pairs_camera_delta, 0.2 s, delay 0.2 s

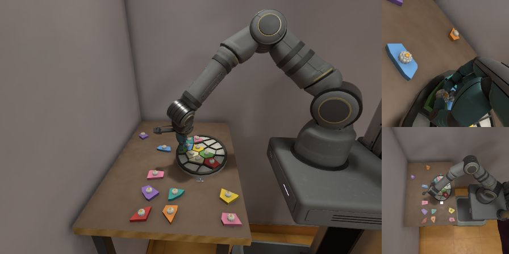R -32 76 743, 2 88 47, 5 -47 88, 7, tips 15 25 91, 15 51 92, 5 37 58. Base. Camera 1289, -1 -88 -47

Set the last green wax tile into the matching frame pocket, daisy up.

position x=+0 y=+7 z=+3 rotation rx=+0.1 ry=-0.2 rz=-0.1 grip=-3 thumb thumb_x=+0 thumb_y=+2 thumb_z=-1 index index_x=+0 index_y=-2 index_z=-1 middle middle_x=+0 middle_y=+0 middle_z=+0 | base forward=+0 left=+0 turn_left=+0.0
